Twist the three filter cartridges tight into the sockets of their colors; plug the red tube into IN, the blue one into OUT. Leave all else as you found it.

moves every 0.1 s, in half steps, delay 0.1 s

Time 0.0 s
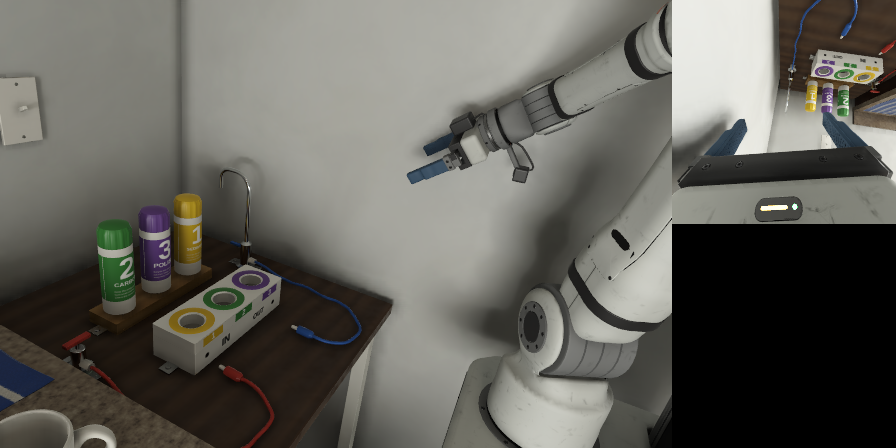C523 R547554455432560541465522409110e593484344

hold
R493500500502498496500
R483502500506492491497
R468506500511486485500
R457508501515480480500
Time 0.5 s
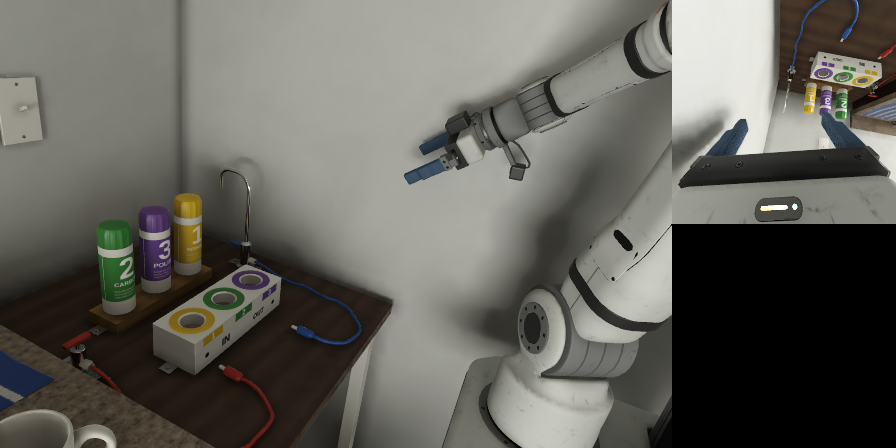C523 R544555455433563540471528408107e595484346

R448510500518476477500
R447508501518476477496
R447508501517476476500
R448508500517474476500
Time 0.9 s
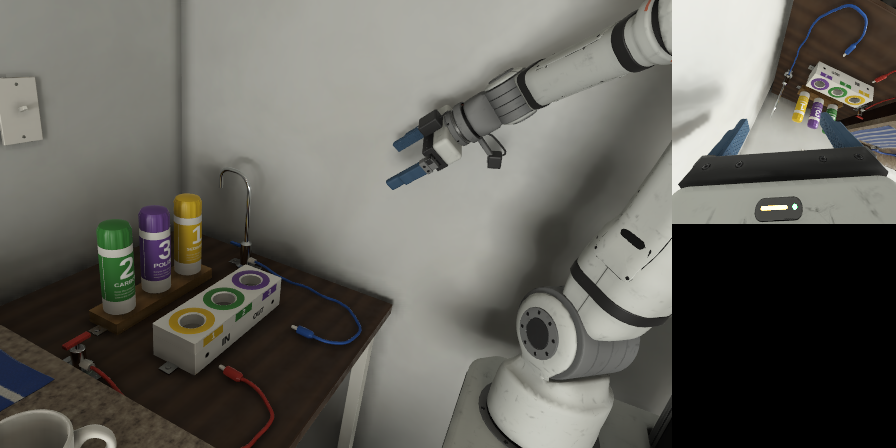C523 R533557455438569537493542410103e599482352

R447510498517472476500
R447510498515472477496
R447508501515472477500
R447508501515472477500
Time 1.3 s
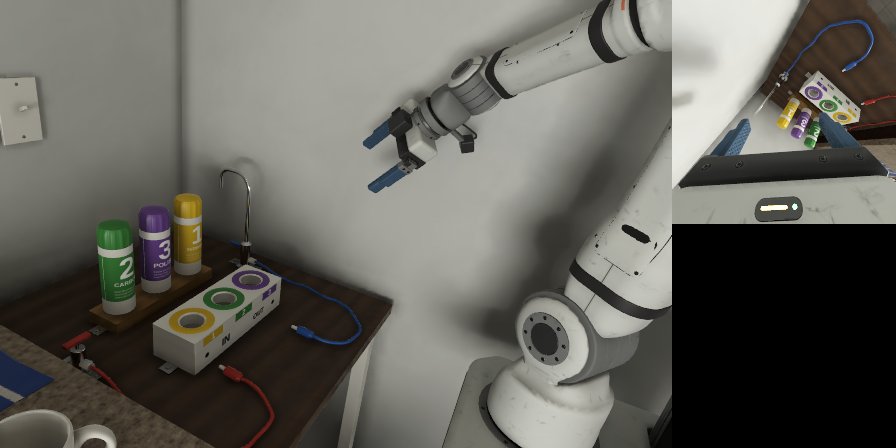C523 R522559455444575534518551416099e599481360

R448510500514472478500
R448510500514472478496
R448508500514470478500
R446508499512468479500
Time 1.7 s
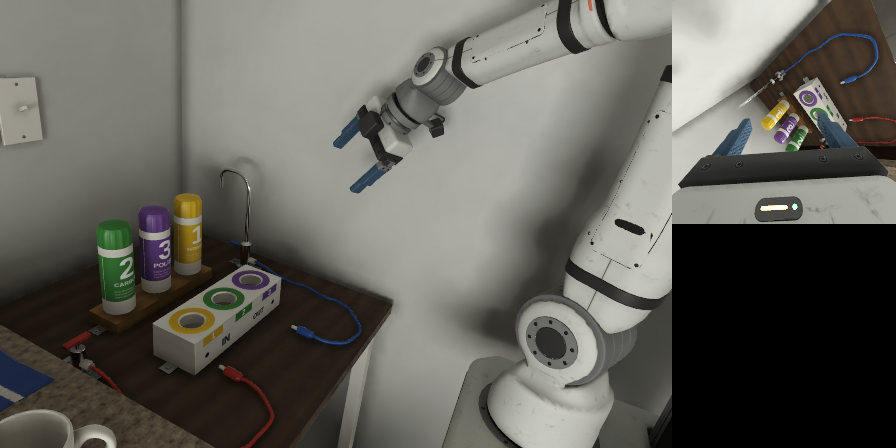C523 R511561455450581531544554428095e595480369

R447508501511468480500
R448508500511470480496
R448508500512468479500
R448510500511468480500
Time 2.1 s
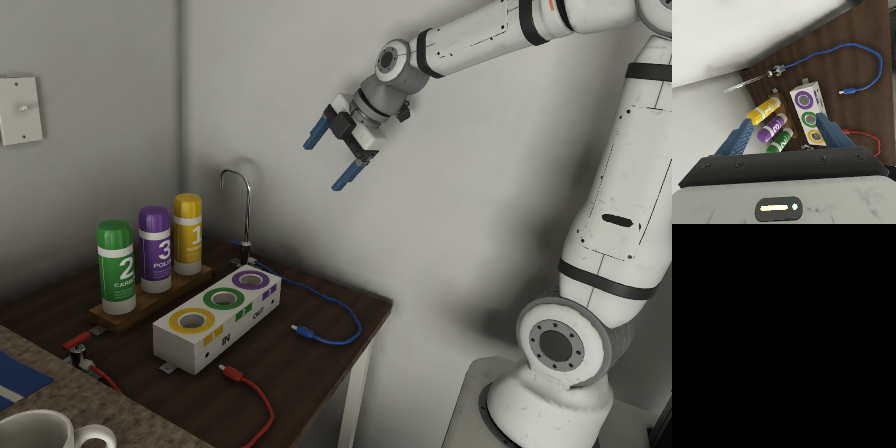C523 R500562455456586527566551445091e588480377

R448512503511468480500
R447512505509468481496
R449512507509466481500
R450514509507466483500
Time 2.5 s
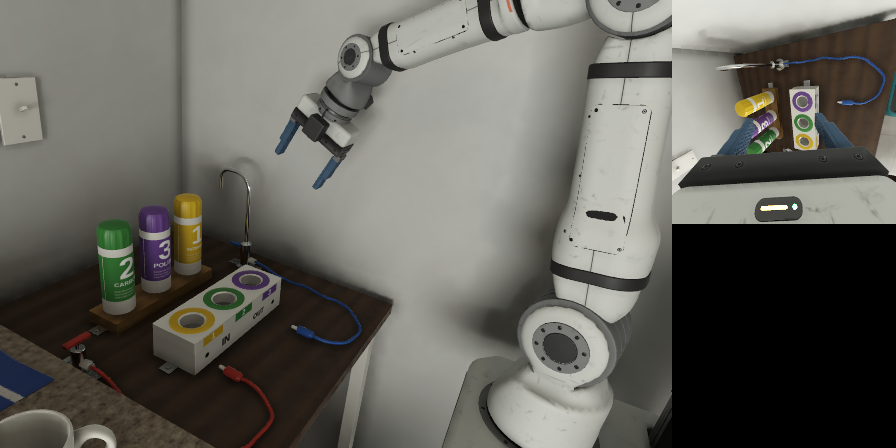C523 R490565456462590523583543466087e578481385

R450514509507466483500
R450514509506466481497
R449516512506464481500
R449518514506464484500
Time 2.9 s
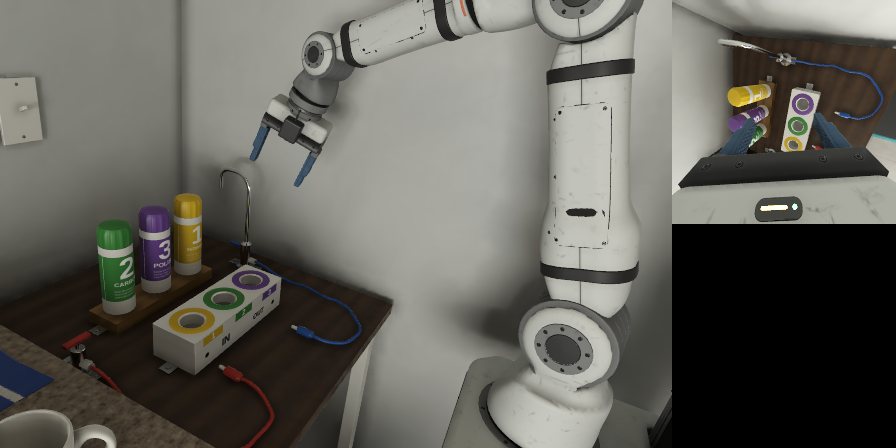C523 R479568458470594518594532490084e567484393

R450518516504464485500
R452518515504466485497
R452520515504464485500
R450520516504464485500
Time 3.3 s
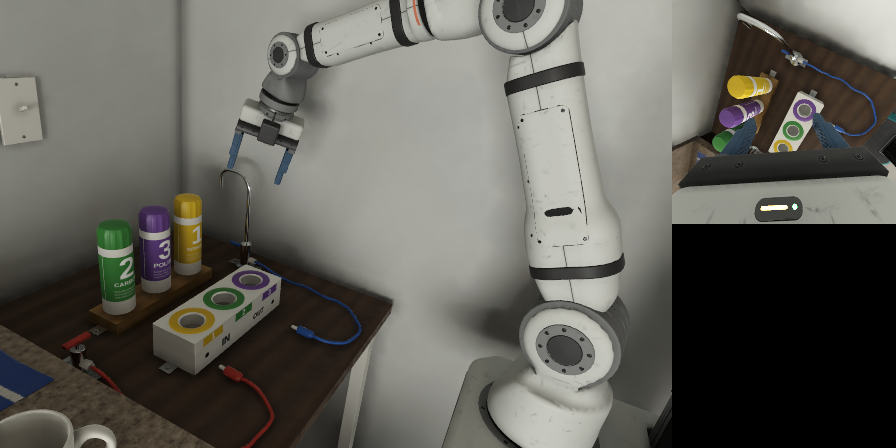C523 R469572462477596514596521515081e555490400

R450518516501464484500
R450518516500464486496
R452518515500464486500
R452518515501464487500
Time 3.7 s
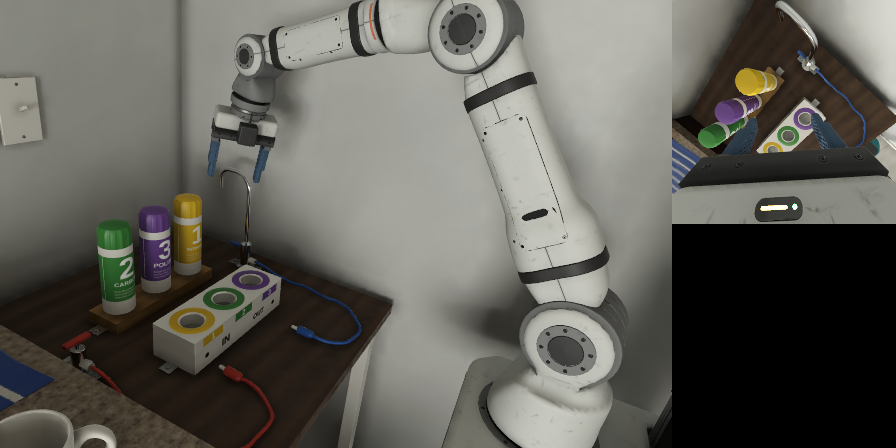C523 R459576465484598509591511540077e543498407

R452518515501462487500
R450520516499462488497
R450520516498462487500
R450520516496462488500
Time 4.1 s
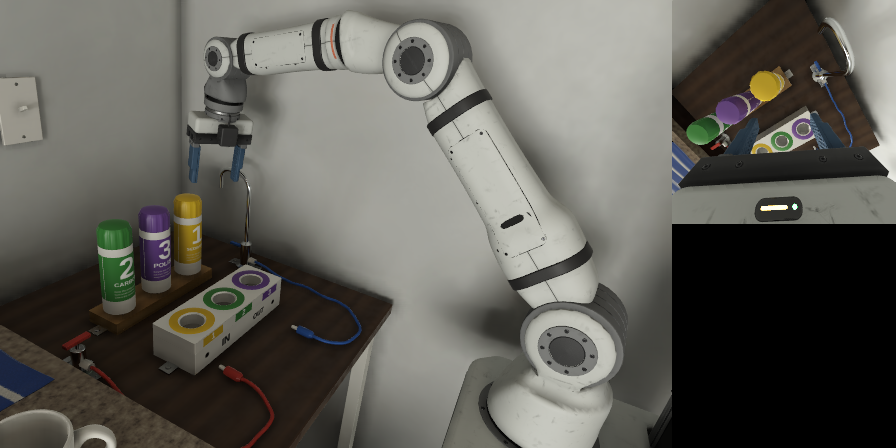C523 R448580468492600505577503563074e531511414

R452518515496464488500
R454516515496466491500
R462514512497472492500
R473510510497478495497
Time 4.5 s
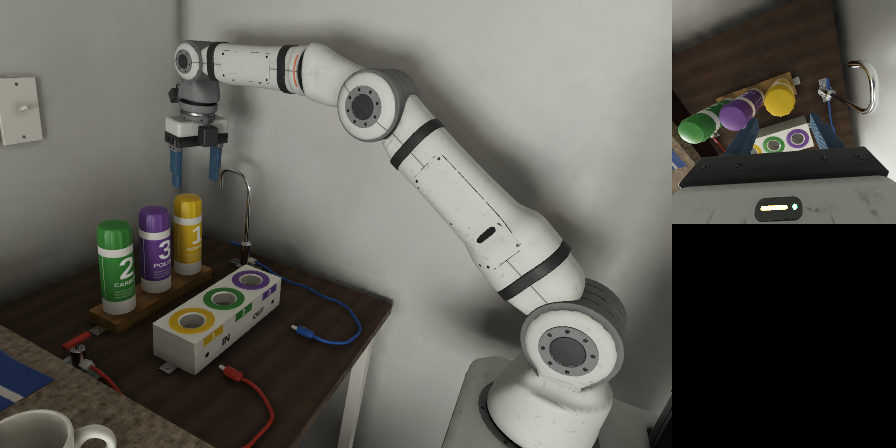C523 R440583471498600501562500579074e521524419

R483504504498488497497
hold
R500500500
hold
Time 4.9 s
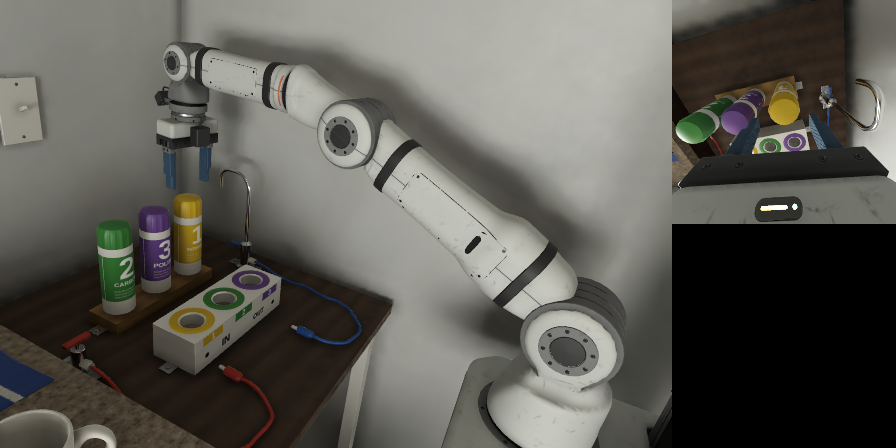C523 R437584472500600500556500583071e515535422

hold
hold
hold
R500514500
R500534500
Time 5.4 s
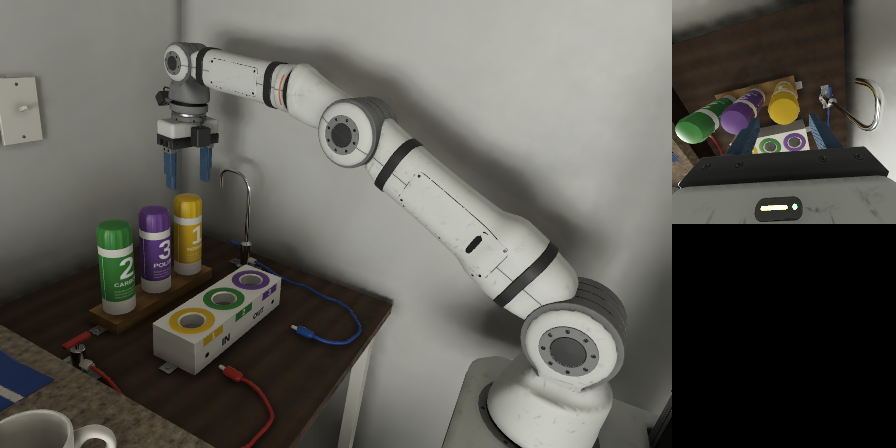C523 R437585472500600500556500583071e515535422

R498550501
R498556501
R498558501
R498556501
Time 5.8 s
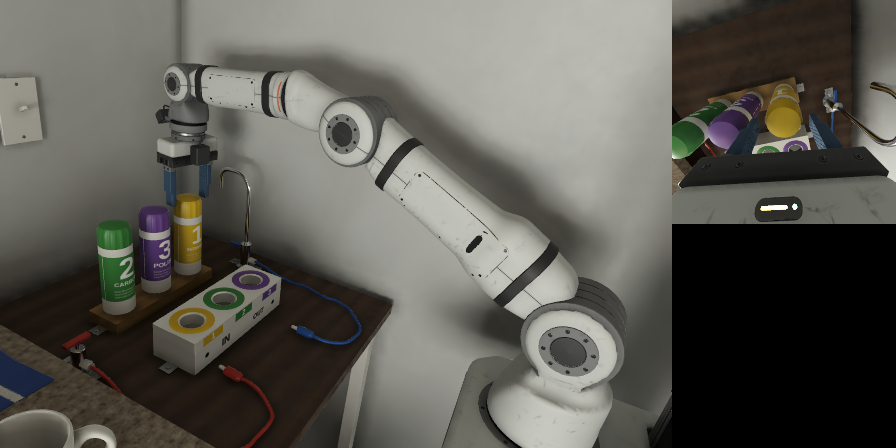C523 R437595472500600500556500583071e515535422

R498546501
R500534500
R500518500
hold
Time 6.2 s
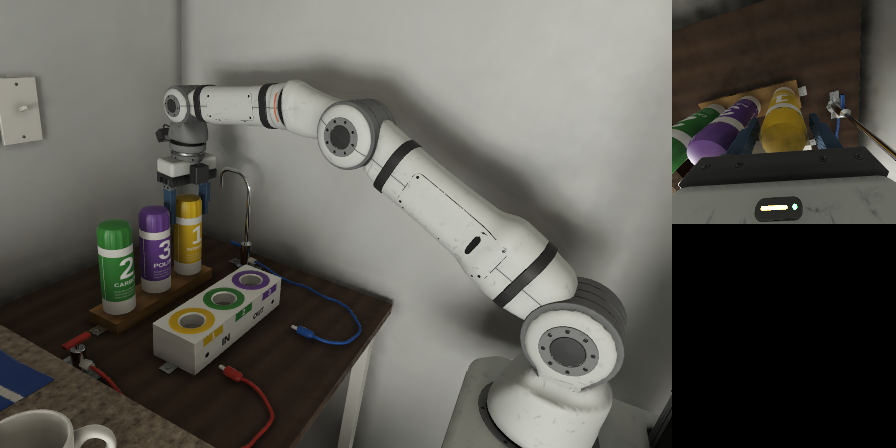C523 R437604472500600500556500583071e515536422

hold
R500498500500498500460
R502498499500498500460
R502498499500500500460
hold
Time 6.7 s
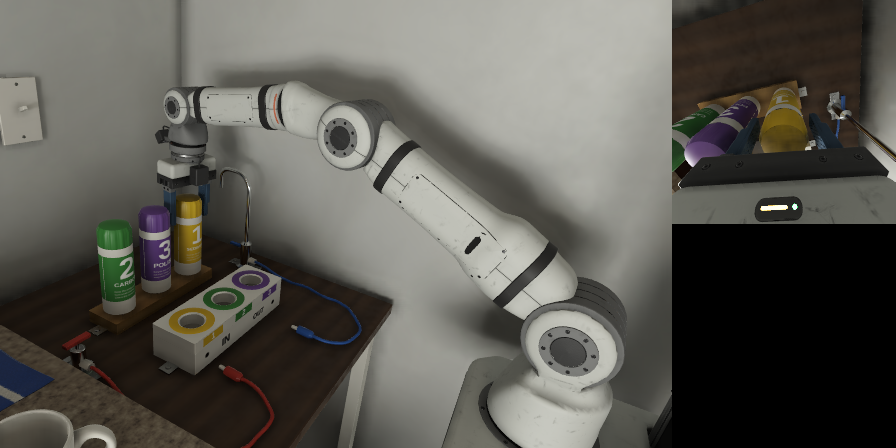C523 R437604472500600500555500583071e515536422

hold
R500500500500500500460
R500500500500500500460
R500500500500500500490
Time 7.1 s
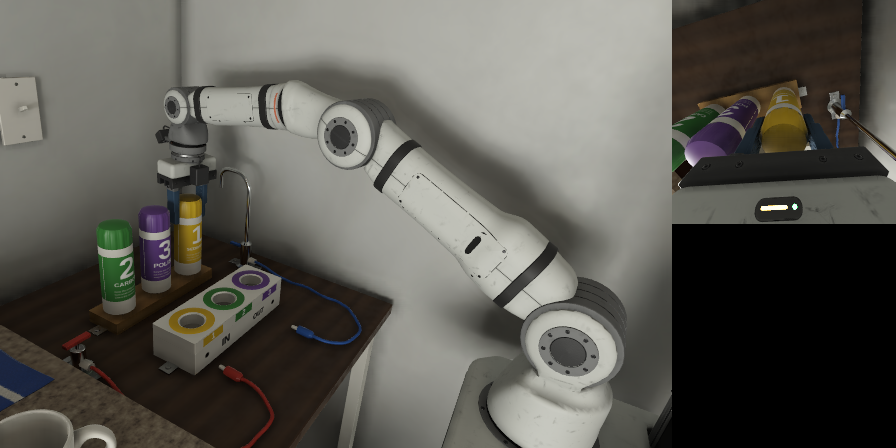C523 R437604472500600500556500583055e515536422

R500500500500500500490
R500500500500500500490
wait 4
R500480500500492500500
R503460500500482500500
R508440497501474502500
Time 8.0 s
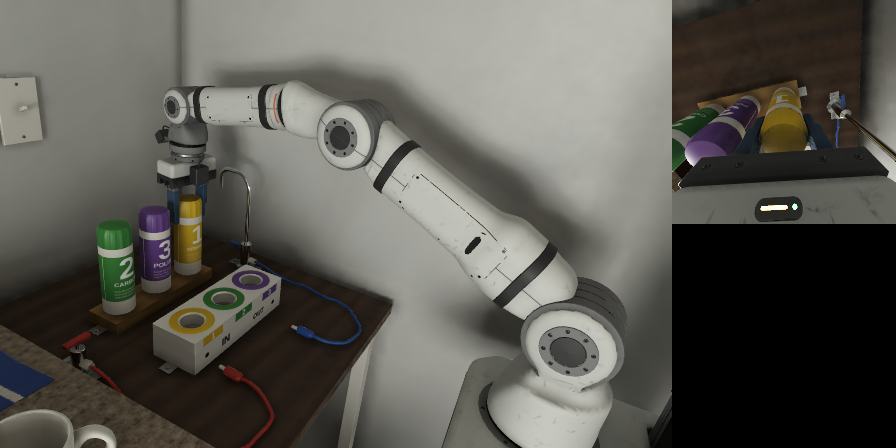C523 R436602472500600500552500585055e515536422

R516432491501468502500
R527434479500464500500
R537444466500462500500
R541460454500462500500
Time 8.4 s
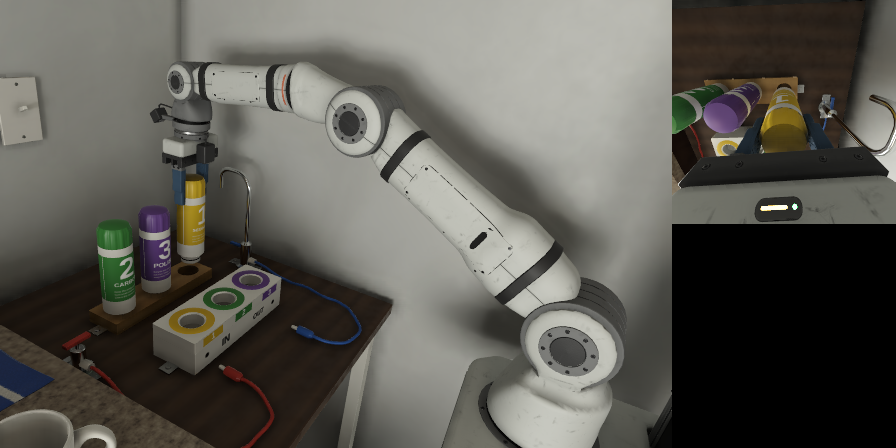C523 R440590469500600500531500595055e520524418

R541472444500462500500
R535484436500462500500
R529492430500462500500
R525496428500462500500
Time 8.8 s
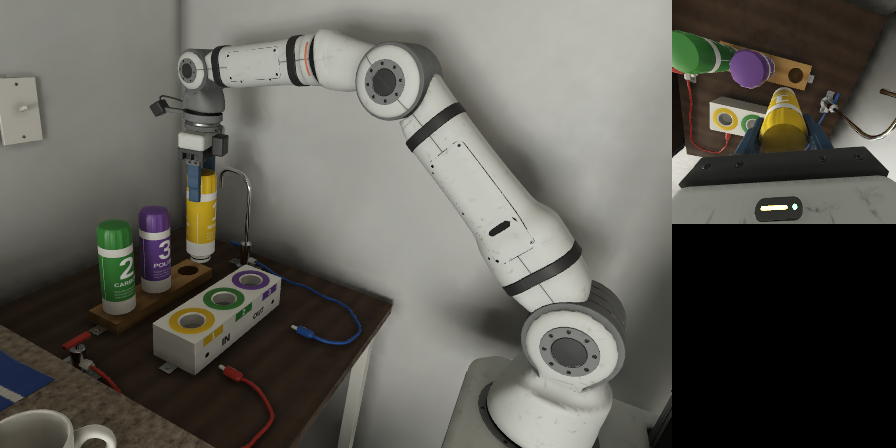C523 R447585459500600500508500600055e527513412

R521498429500460500500
R517498427500460500500
R514498426500462497500
R511498426500462497500
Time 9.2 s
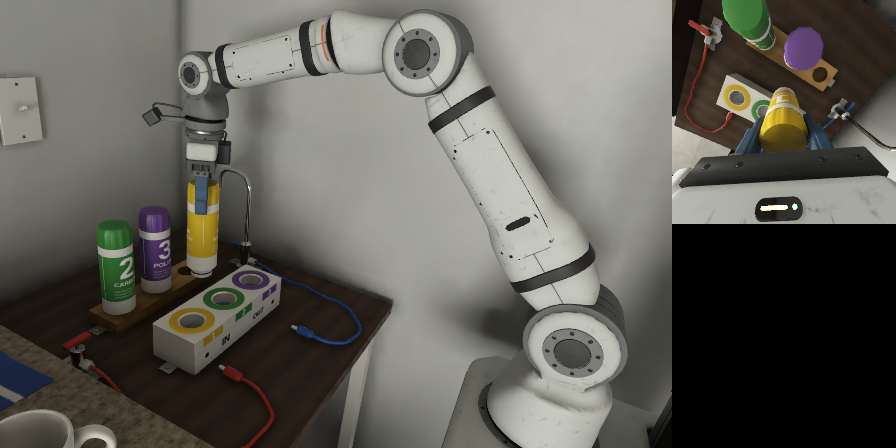C523 R452585443499600500476500597055e534502401

R511498426500462500500
R511500426498462501500
R510500424500462500500
R508500428500462500500
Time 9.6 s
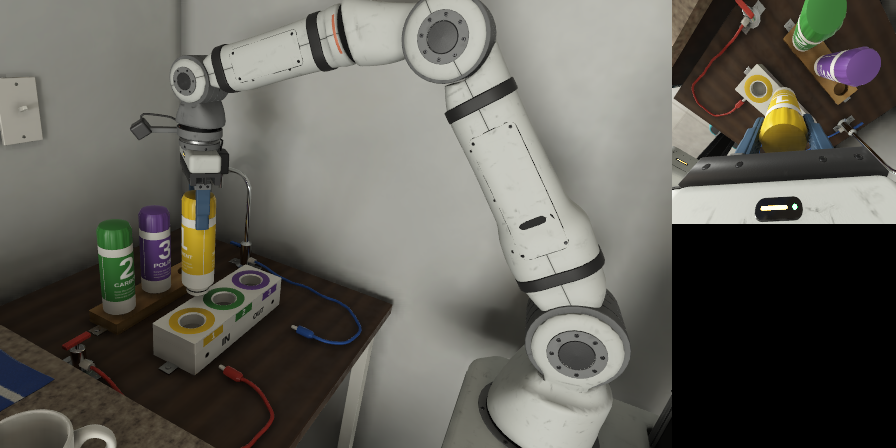C523 R454585429500600500454500589055e537498396

R510500434500466500500
R511500450500474500500
R510500466500482500500
R506498484
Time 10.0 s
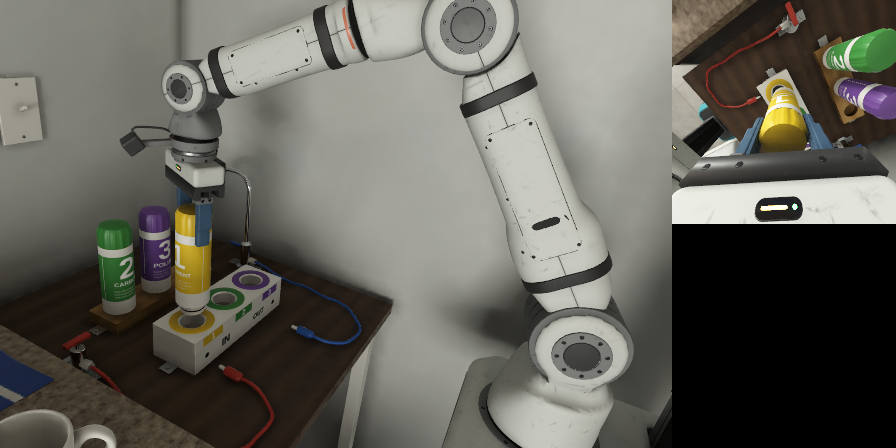C523 R456586415500600501433499574055e540495389

hold
R500498500499500498500
hold
R500498500500500500500
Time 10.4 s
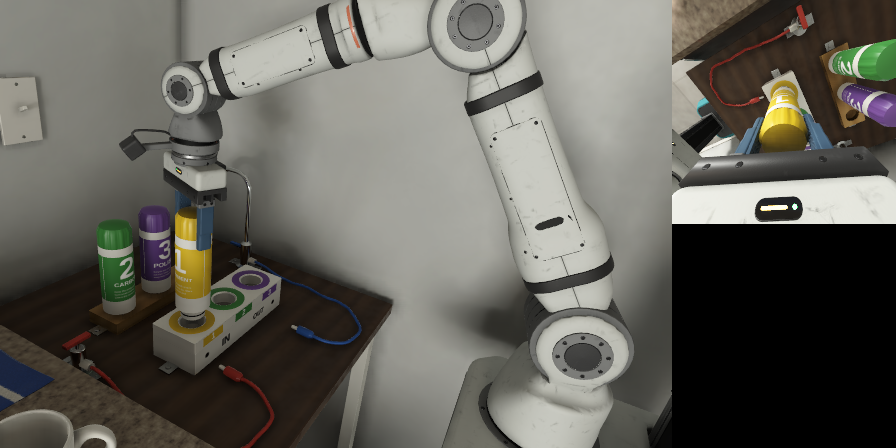C523 R456586414500600500431500573055e540495389

R501500502
R500508500
R498518501
R497524500
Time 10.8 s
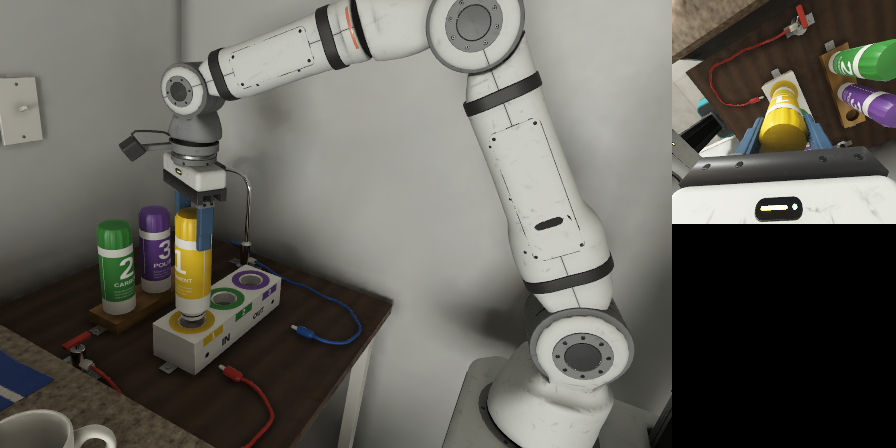C523 R456587414500600500431500573055e540495389

R500524500
R500522500
R498520501501502502500
R498512501500516500500
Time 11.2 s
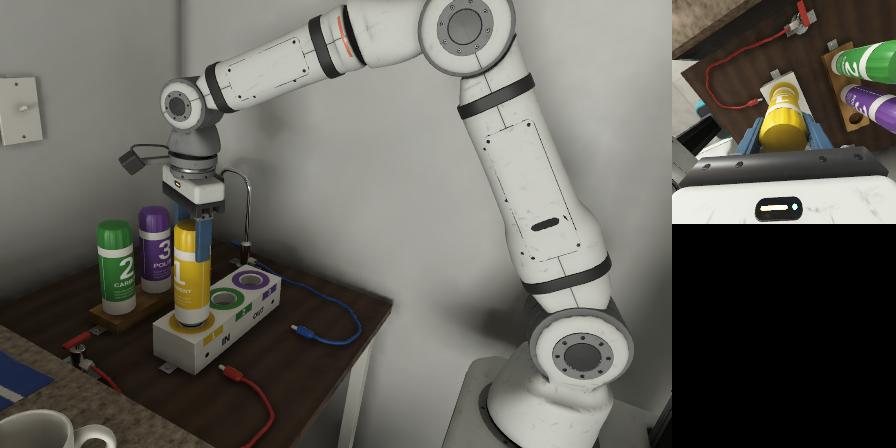C523 R456592414500600500431500573055e538496390

R500504500500534500500
R500504500500558500500
R500504500500576500500
R500504500500594500500
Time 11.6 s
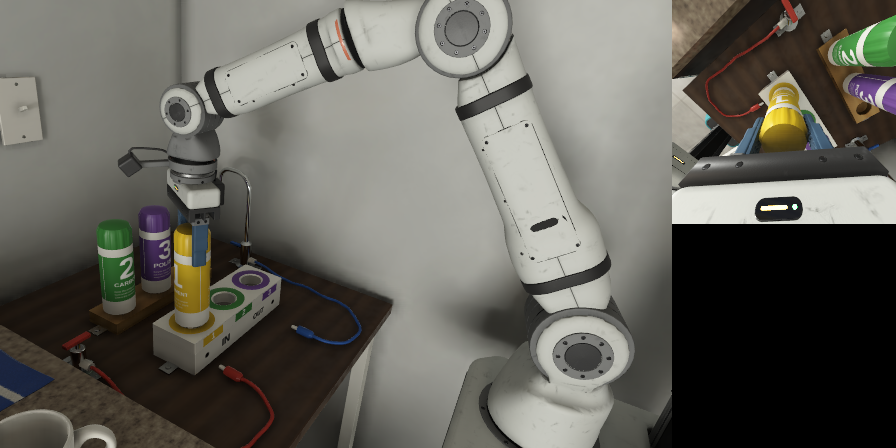C523 R456593414500600500455500589055e538496390

R500502500500606500500
R500502500500614500500
R500502500500614500500
R499502498498612501500
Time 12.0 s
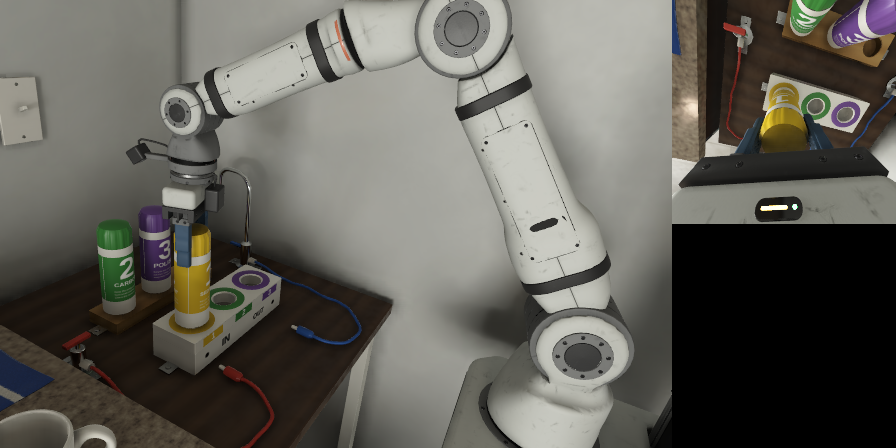C523 R456593414500600500528500596055e538496390

R499500498498612501500
R499500498498614501500
R499500498498614501500
R499500498498612501500
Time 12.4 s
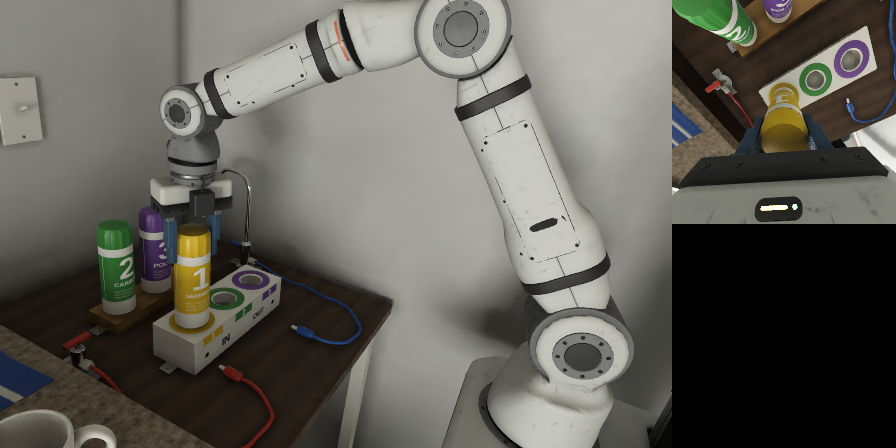C523 R456593414500600500588499547055e538497390

R499498498498612501500
R499498498498608501500
R499498498498600501500
R499498498500588503500
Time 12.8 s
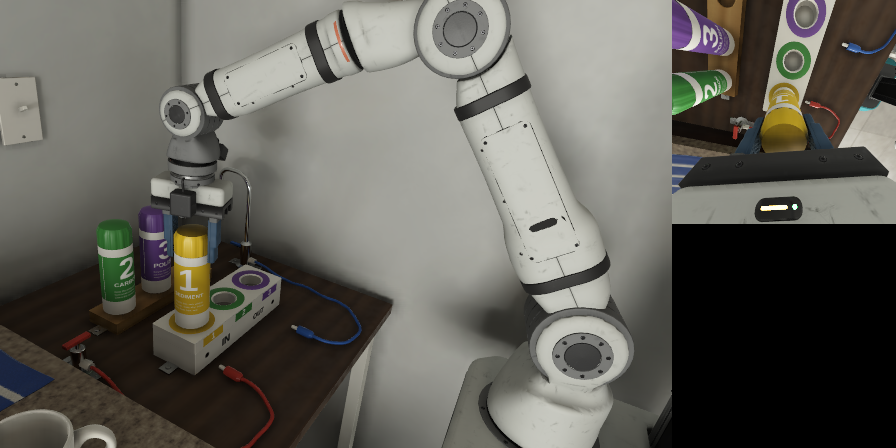C523 R456593414501600500598499480055e538497390

R497496500500576503500
R497496500500562503500
R497496500500550503500
R497496500500540503500
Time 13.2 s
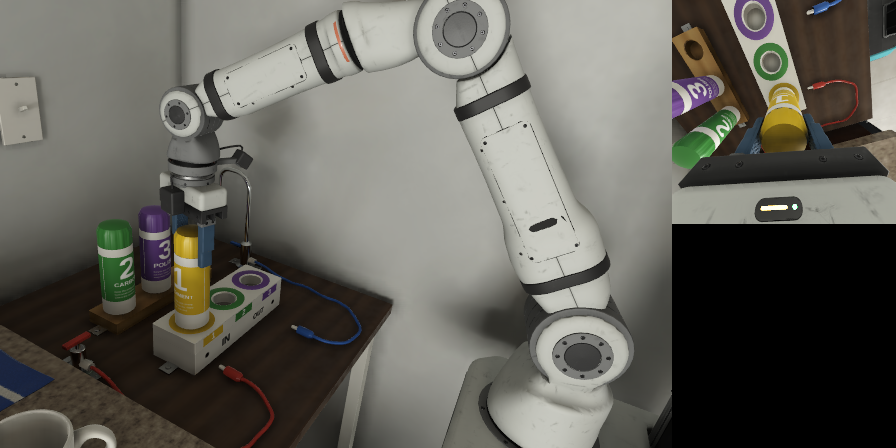C523 R456594414501600500571500430055e537497390

R497496500500532503500
R497496500500528500500
hold
hold
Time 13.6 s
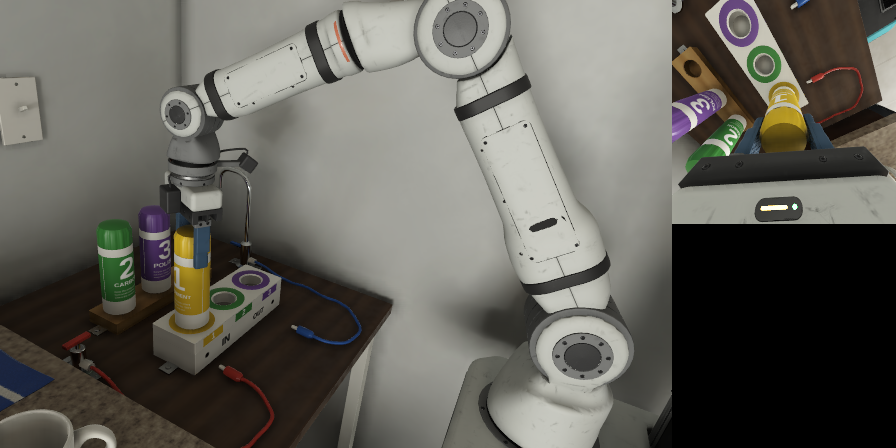C523 R456594414500600500562500422056e537497390

R500498500500516500512
hold
hold
hold
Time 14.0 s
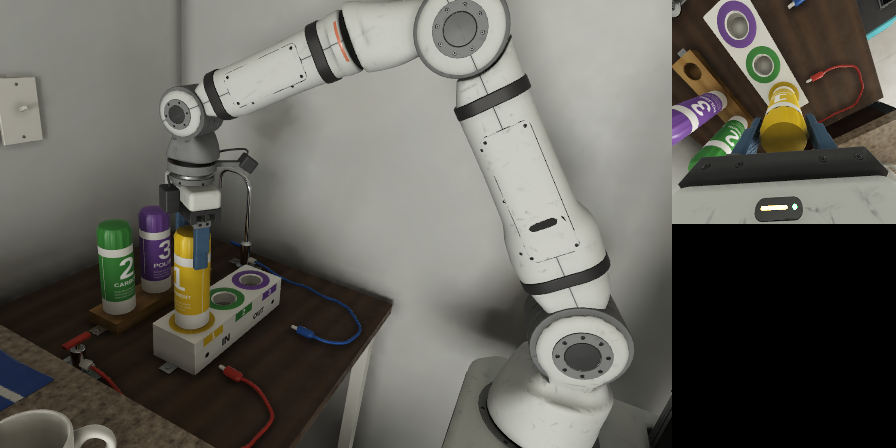C523 R456593414500600500559500419067e538497390

hold
hold
R500488500500494500500
R500476500500482500500
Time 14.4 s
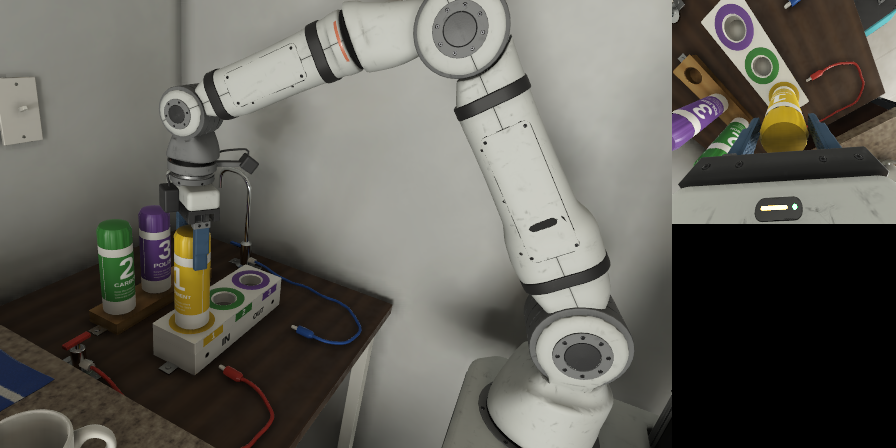C523 R456593414500600500558500419067e538496390

R500462500501472502500
R502456499500466500500
R502450499500462500500
R498450501500460500500
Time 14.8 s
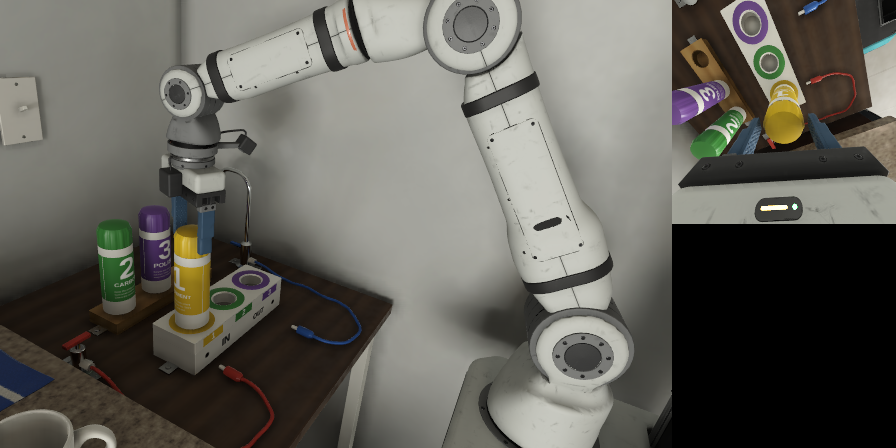C523 R456584414500600500575500434067e540495389

R495456503500460500500
R487464506500462500500
R472480512500462500500
R460492519500462500503
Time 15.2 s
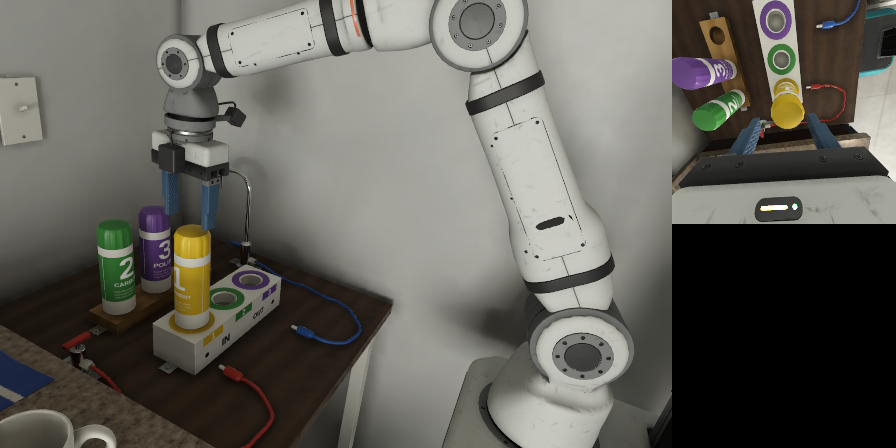C523 R453576415500600500590500457067e540495389

R452500522500460500500
R450500523500460500500
R452500522500460500500
R452502522500462500500
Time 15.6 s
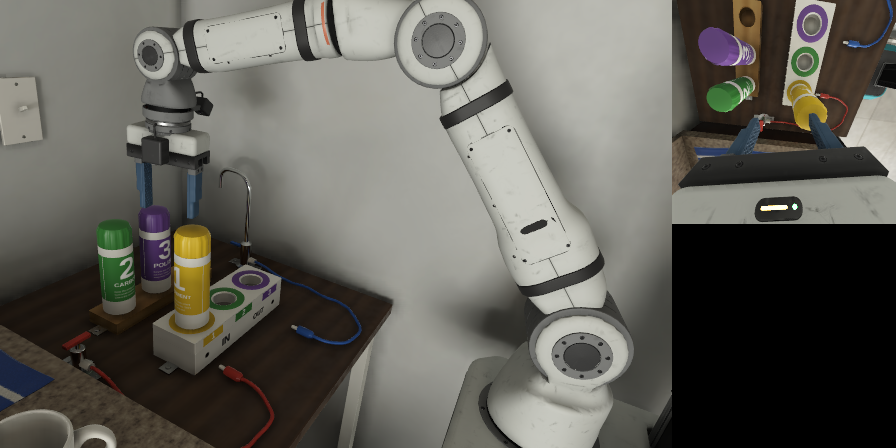C523 R443576420500600500599500485070e531502393

R452502522501462502500
R452504522501462502500
R452508522500460500500
R452516522500460500500
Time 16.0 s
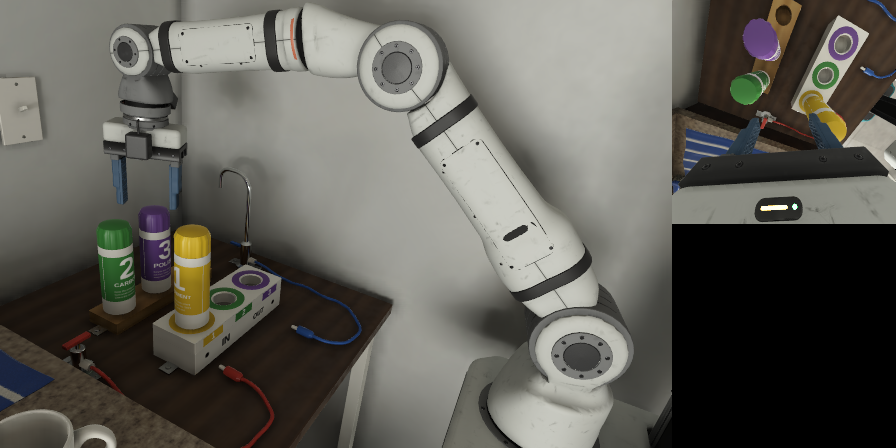C523 R433577424500600500599500513070e521511396

R452522522500462500500
R453526521501462502500
R453526521501462502500
R455524520500466500500
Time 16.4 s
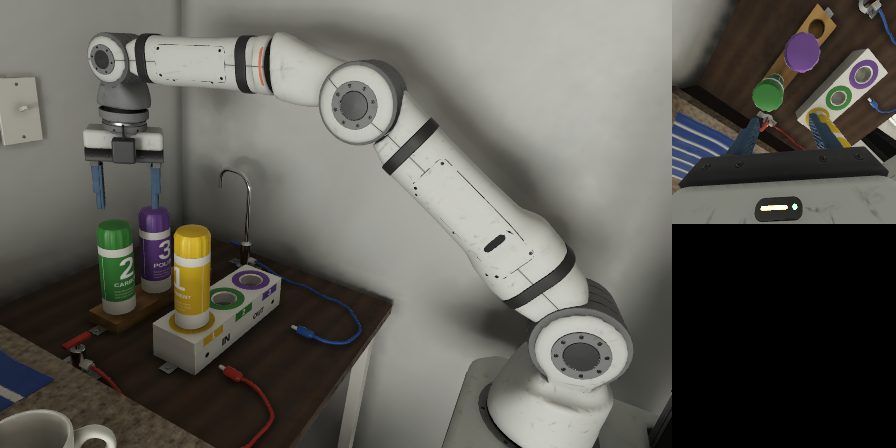C523 R424582428500600500593500536070e514521399

R466518514500474500500
R478514511500482500500
R491506504501490502500
R497502502
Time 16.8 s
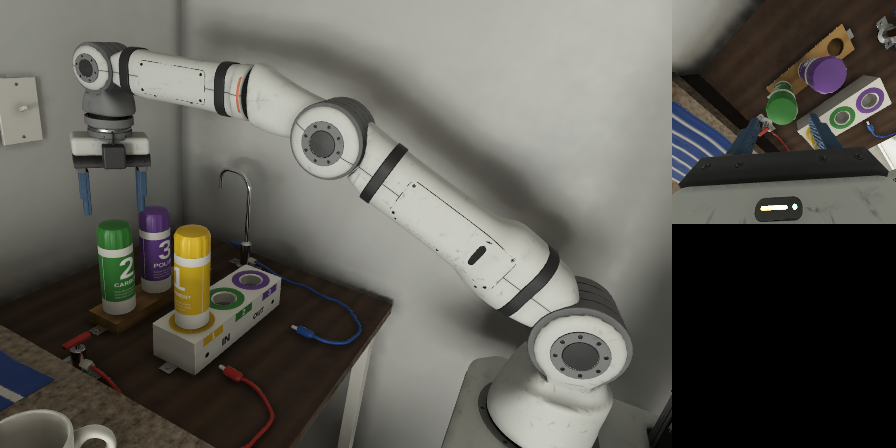C523 R418586431500600500585500552070e506535402

hold
hold
R500514500500494500500
R500528500500488500500
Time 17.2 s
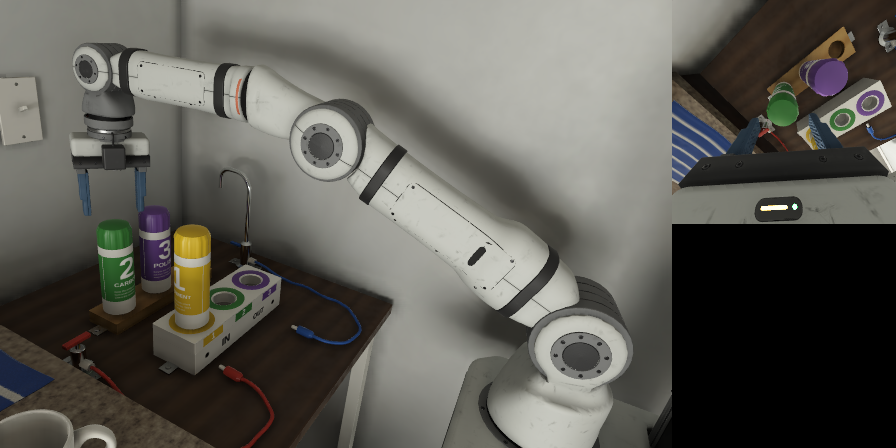C523 R418586431500600500584500553070e506534402

R497546500500480500500
R498554501500476500500
R498560501500474500500
R498556501500476500500
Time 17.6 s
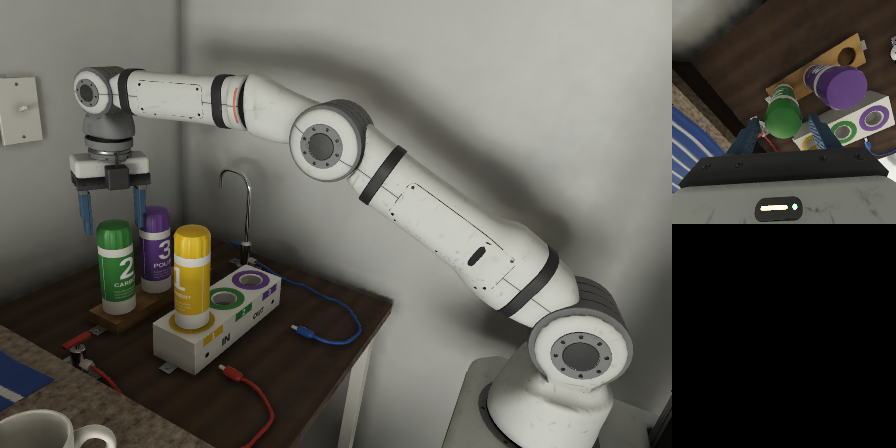C523 R417597432500600500575500566070e506535402

R498544501500480500500
R498530501500486500500
R500514500
hold
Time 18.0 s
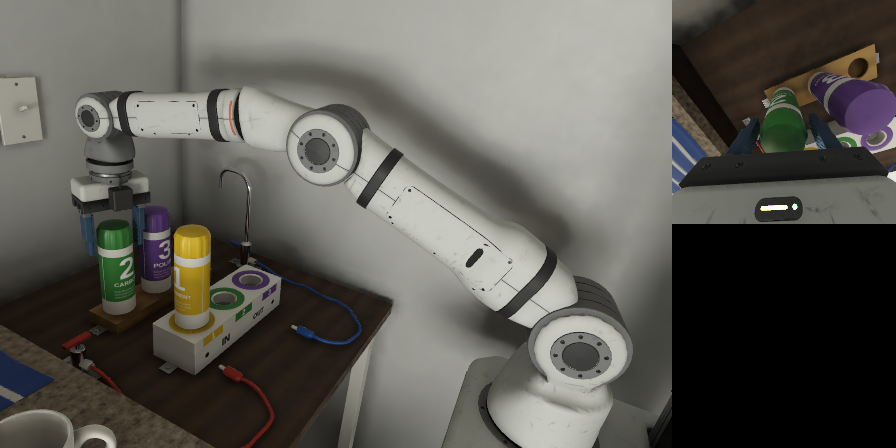C523 R417604432500600500568500574070e505537402

hold
R500498500500500500460
R500500500500500500460
R500500500500500500460
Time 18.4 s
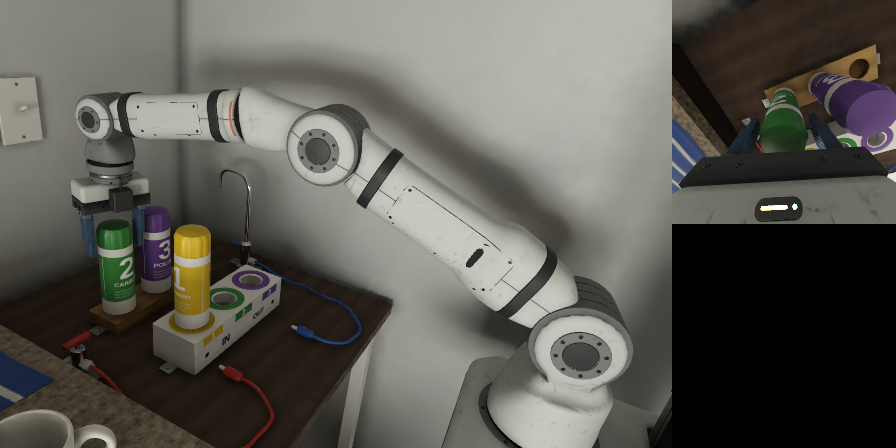C523 R417604432500600500568500574063e505537402

R500498500500500500460
R500498500500500500460
R502498499500500500490
R502498499500500500490
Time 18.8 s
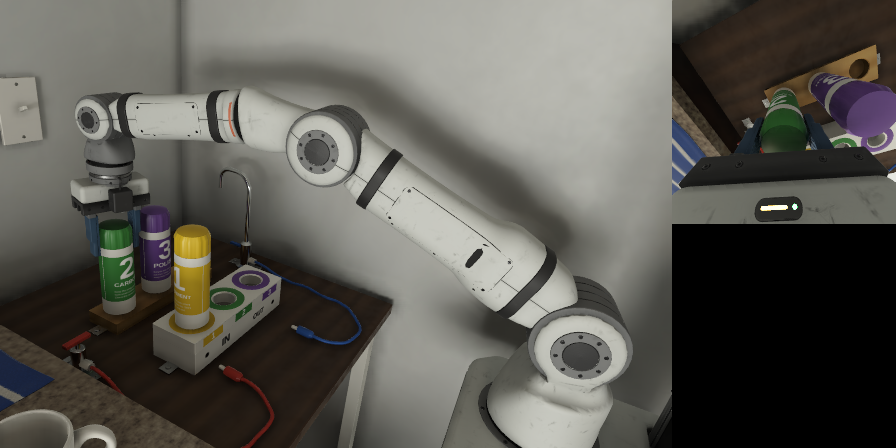C523 R417604432500600500568500574055e505537402

R500498500500500500490
R500498500
hold
hold
hold
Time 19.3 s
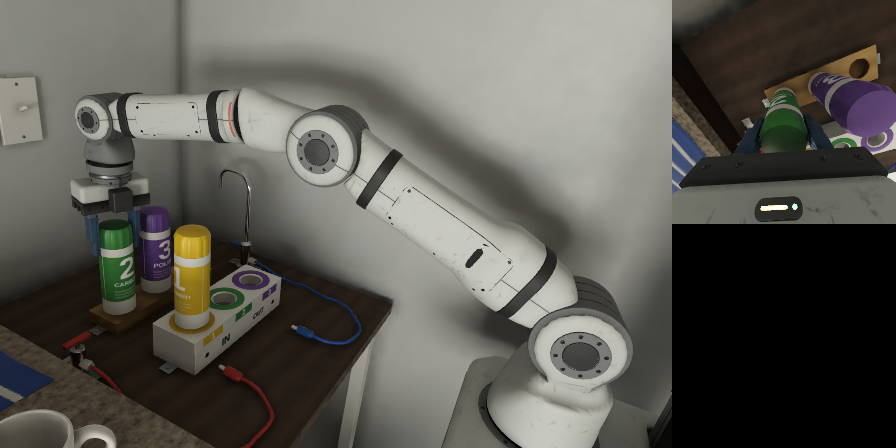C523 R417604432500600500568500574055e505537402

hold
hold
hold
R500496500
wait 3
R502478499500492500500
R502458499500482500500
R506442498501474502500
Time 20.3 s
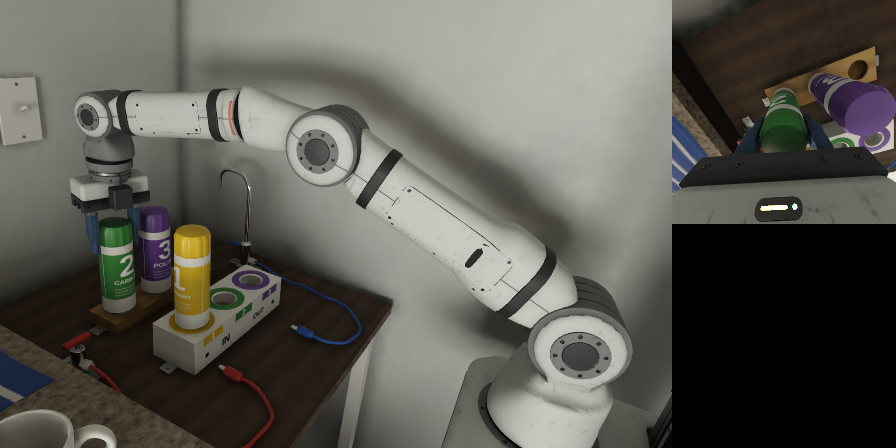C523 R417600432500600500563500578055e505536402

R512440496500468500500
R523442494500464500500
R533450494500462500500
R545460498500462500500
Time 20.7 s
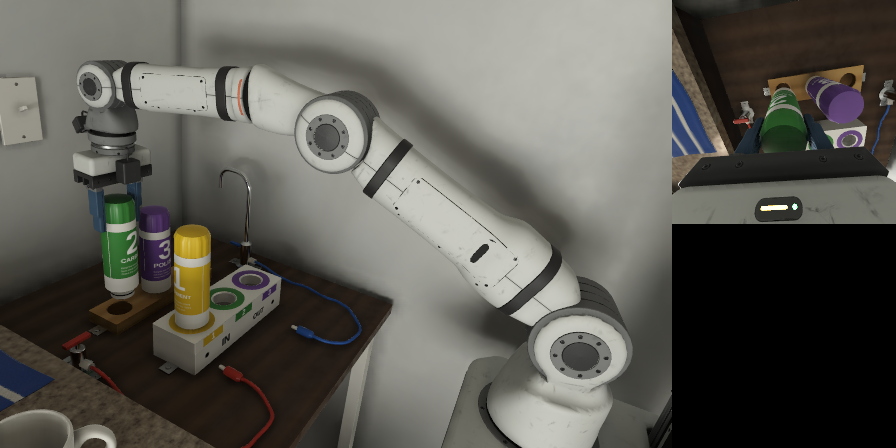C523 R421589431500600500542500591055e509528401

R552468505500462500500
R556478509500462500500
R558484513502462499500
R559490514502462499500
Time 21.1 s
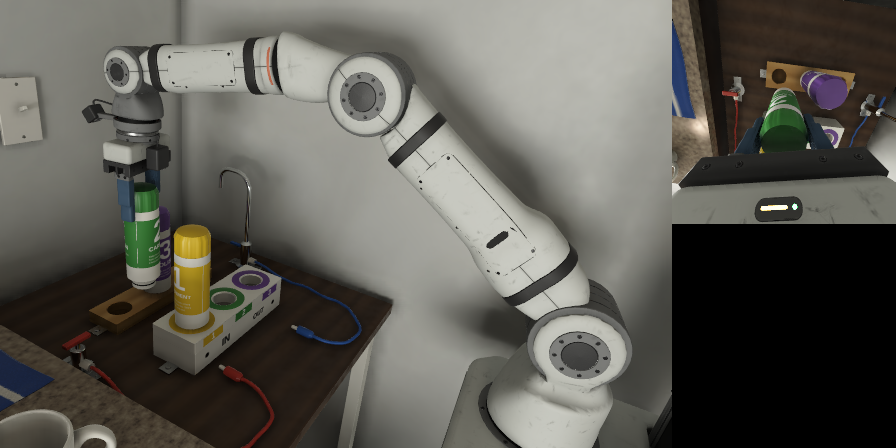C523 R432585432500600500516500599055e519515400

R558494515500462500500
R558496513500460500500
R558498513500460500500
R559498510500462500500
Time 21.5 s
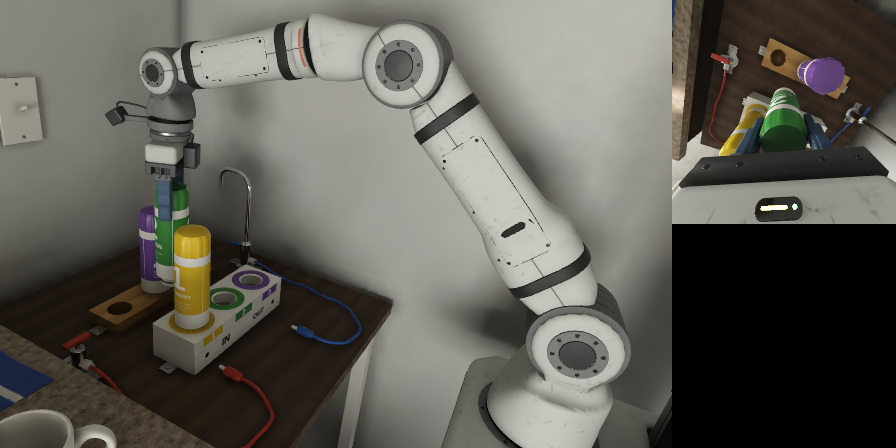C523 R442584435500600500491500600055e526508400

R559500507500462500500
R560500502502462499500
R561500496502462499500
R557498491500464500500
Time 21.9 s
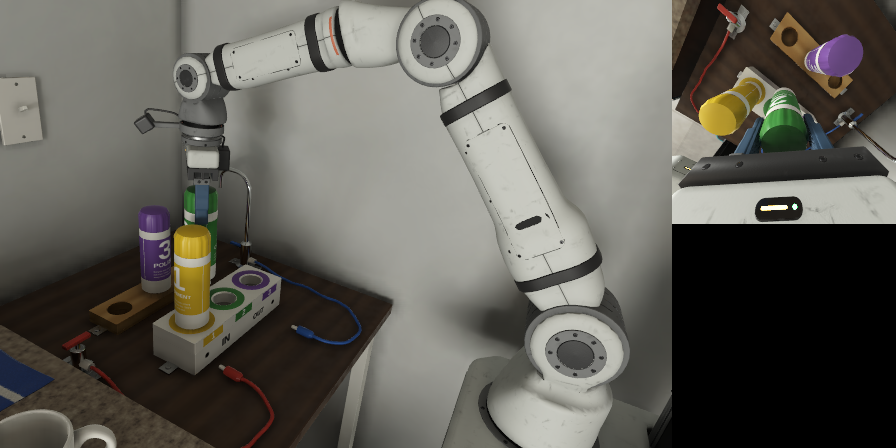C523 R454585436500600500465500594055e535500399

R551500488499466498500
R539500489499474498500
R526500491500482500500
R514498495500490500500
